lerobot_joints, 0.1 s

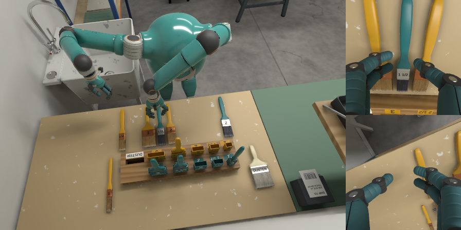R joints 128 131 -83 133 113 -100 -40, 285 -421 180, 1 0 -100, 33 94 0, 34, tips 0 -26 145, 12 25 146, -12 25 146. L joints 156 12 -115 88 -45 54 173, 384 -154 78, 5 1 -100, 1 100 1, 34, tips 0 26 145, 12 -26 147, -12 -25 147. Torso joints 397. Base. Camera 906 -90 1010, -48 2 -88, 12 99 -5
{"right_j1.pos": 127.6, "right_j2.pos": 131.3, "right_j3.pos": -83.5, "right_j4.pos": 132.7, "right_j5.pos": 112.9, "right_j6.pos": -99.7, "right_j7.pos": -40.2, "right_grip.pos": 27, "right_thumb_x.pos": 0.0, "right_thumb_y.pos": -26.1, "right_thumb_z.pos": 145.0, "right_index_x.pos": 11.5, "right_index_y.pos": 24.9, "right_index_z.pos": 146.1, "right_middle_x.pos": -11.5, "right_middle_y.pos": 25.4, "right_middle_z.pos": 146.2, "left_j1.pos": 155.9, "left_j2.pos": 11.9, "left_j3.pos": -114.8, "left_j4.pos": 88.1, "left_j5.pos": -44.6, "left_j6.pos": 54.2, "left_j7.pos": 172.7, "left_grip.pos": 27, "left_thumb_x.pos": 0.0, "left_thumb_y.pos": 25.9, "left_thumb_z.pos": 145.2, "left_index_x.pos": 11.5, "left_index_y.pos": -25.7, "left_index_z.pos": 146.9, "left_middle_x.pos": -11.5, "left_middle_y.pos": -25.0, "left_middle_z.pos": 146.9, "t1.pos": 397.0, "forward.pos": 0.0, "left.pos": 0.0, "turn_left.pos": 0.0}

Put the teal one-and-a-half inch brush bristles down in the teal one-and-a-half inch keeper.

{"right_j1.pos": 127.4, "right_j2.pos": 131.3, "right_j3.pos": -83.8, "right_j4.pos": 132.8, "right_j5.pos": 112.7, "right_j6.pos": -99.5, "right_j7.pos": -40.3, "right_grip.pos": 27, "right_thumb_x.pos": 0.0, "right_thumb_y.pos": -25.4, "right_thumb_z.pos": 145.1, "right_index_x.pos": 11.5, "right_index_y.pos": 25.0, "right_index_z.pos": 146.1, "right_middle_x.pos": -11.5, "right_middle_y.pos": 24.7, "right_middle_z.pos": 146.1, "left_j1.pos": 155.8, "left_j2.pos": 11.8, "left_j3.pos": -115.0, "left_j4.pos": 88.2, "left_j5.pos": -44.5, "left_j6.pos": 53.7, "left_j7.pos": 172.4, "left_grip.pos": 27, "left_thumb_x.pos": 0.0, "left_thumb_y.pos": 26.0, "left_thumb_z.pos": 145.2, "left_index_x.pos": 11.5, "left_index_y.pos": -25.8, "left_index_z.pos": 146.9, "left_middle_x.pos": -11.5, "left_middle_y.pos": -25.9, "left_middle_z.pos": 146.9, "t1.pos": 398.2, "forward.pos": 0.2, "left.pos": 0.0, "turn_left.pos": 0.0}
